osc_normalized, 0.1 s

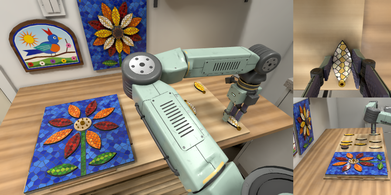R 543 -270 32, 0 0 -100, -1 -100 0, 36. Base. Camera 243 180 485, 72 -24 -65, -31 -95 1

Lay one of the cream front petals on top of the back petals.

[-0.001, 0.001, 0.026, 0.000, 0.000, 0.000, 0.52, 0.000, 0.000, 0.000]
